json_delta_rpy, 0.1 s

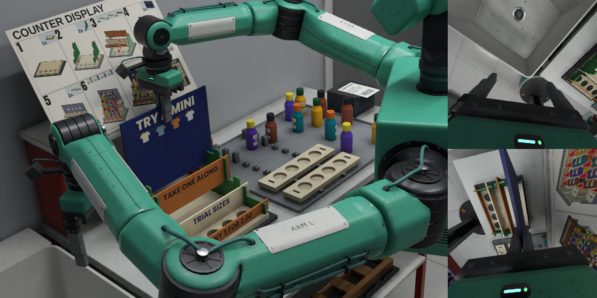R 677 -115 288, -1 -1 -100, 90 -43 0, 5. L 617 344 259, 0 0 -100, 0 -100 0, 110. Base. Camera 35 1181 939, 32 -83 -46, -94 -32 -8

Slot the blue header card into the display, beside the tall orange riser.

{"right": {"position": {"x": -0.2, "y": -0.2, "z": -2.9}, "grip": 0.00}}
